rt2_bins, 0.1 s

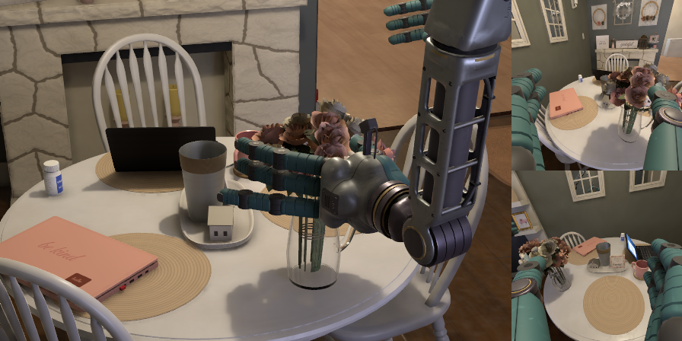R 635 -302 1211, 70 70 -18, 68 -72 -15, 202, tips 0 -119 232, 37 116 235, 0 116 235, -37 116 235. L 550 399 1165, 87 -48 -3, -49 -87 -5, 202, tips 0 119 232, 37 -117 234, 0 -117 234, -37 -164 206. Camera -95 1604 1773, 48 -77 -42, -85 -52 -1

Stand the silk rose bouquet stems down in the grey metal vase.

0 128 128 128 128 128 128 0 128 128 128 128 128 128 128 128 128 128 128 128 119 119 116 124 126 130 0 128 128 128 128 128 128 128 128 128 128 128 128
